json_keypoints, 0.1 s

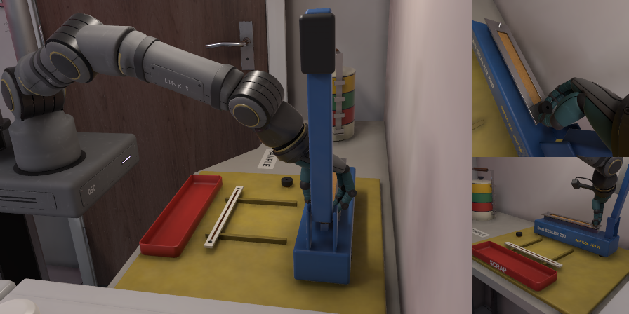R 658 -136 113, -1 0 -100, 93 38 -1, 20, tips 12 22 104, 17 57 105, 3 54 104. Base. Camera 716 -824 491, -26 89 -39, 97 25 -7
{"arm": {"points": [659.0, -135.8, 233.4, 639.0, -144.0, 113.7, 676.4, -128.6, 113.2], "thumb": [12.1, 22.4, 104.0], "index": [17.0, 56.9, 104.6], "middle": [3.5, 54.1, 104.2]}, "base": [0.0, 0.0, 0.000]}

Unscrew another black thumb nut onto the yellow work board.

{"arm": {"points": [658.7, -135.1, 232.0, 636.7, -131.6, 112.3, 677.8, -137.9, 111.8], "thumb": [13.0, 23.4, 103.2], "index": [16.5, 59.4, 104.7], "middle": [2.9, 55.6, 103.2]}, "base": [-0.1, 0.1, 0.000]}
